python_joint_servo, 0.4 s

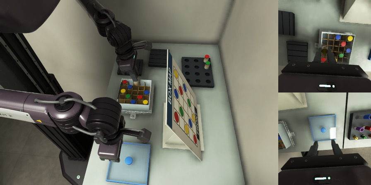R joints -34 -1 1 122 -2 -88 0, 276 -228 142, -1 0 -100, -1 -100 0, 46. L joints -19 28 -41 113 3 -73 45, 287 105 100, 20 0 -98, 0 -100 0, 19. Torso joints 945. Base. Camera 392 -420 708, -11 58 -80, 99 11 -5
right.servo_j([-0.600, -0.020, 0.026, 2.128, -0.029, -1.532, 0.005])
right.gripper.move(0.046)
left.servo_j([-0.325, 0.495, -0.714, 1.971, 0.056, -1.266, 0.787])
left.gripper.move(0.019)
torso.move(0.945)
base.move(0.000, 0.000, 0.000)

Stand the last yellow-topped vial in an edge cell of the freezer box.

right.servo_j([-0.600, -0.020, 0.025, 2.125, -0.029, -1.530, 0.005])
left.servo_j([-0.304, 0.482, -0.729, 1.883, 0.044, -1.199, 0.798])
left.gripper.move(0.015)
